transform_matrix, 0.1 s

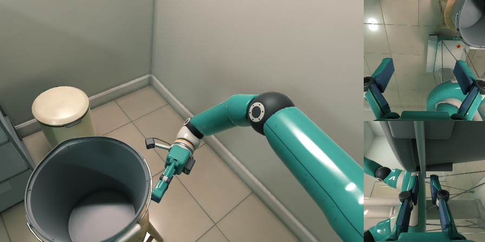R 443 -92 690, -44 90 -2, 5 1 -100, 20. L 497 304 974, 0 0 -100, 0 -100 0, 96. Camera 258 81 1284, 43 -48 -77, -62 -77 13
right matrix: 0.897 0.054 -0.440 0.443 0.440 0.006 0.898 -0.092 0.051 -0.999 -0.018 0.690; gripper: 0.020
left matrix: 1.000 0.000 -0.001 0.497 0.000 -1.000 0.000 0.304 -0.001 0.000 -1.000 0.974; gripper: 0.096

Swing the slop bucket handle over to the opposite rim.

right matrix: 0.897 0.055 -0.438 0.447 0.438 0.006 0.899 -0.089 0.052 -0.998 -0.018 0.689
